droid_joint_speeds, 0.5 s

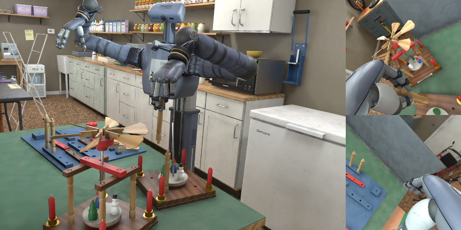R joints 114 56 -69 114 88 -102 57, 461 -228 412, 0 0 -100, 100 0 0, 96, tips 15 -12 123, 21 106 124, 4 106 125, -13 107 122, -28 104 102. L joints 99 68 -81 82 76 -73 24, 607 475 279, 0 0 -100, -99 -17 0, 7, tips 15 -35 124, 25 -54 125, 6 -58 126, -10 -43 56, -22 -42 51. Torso joints 696. Base. Camera 1237 1057 466, -74 -63 -24, -66 75 5

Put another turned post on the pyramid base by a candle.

[0.00, 0.00, 0.00, -0.01, 0.00, 0.00, -0.01, 0.00, 0.000, 0.000, 0.000, 0.000, 0.000, 0.000, 0.000, 0.000, 0.000, 0.000, 0.000, 0.000, 0.000, 0.000, 0.000, -0.34, 0.52, -0.06, 0.05, 0.47, 0.50, -0.85, 1.00, 0.000, 0.000, 0.000, 0.000, 0.000, 0.000, 0.000, 0.000, 0.000, 0.000, 0.000, 0.000, 0.000, 0.000, 0.000, -0.002, 0.000, 0.000, 0.000]
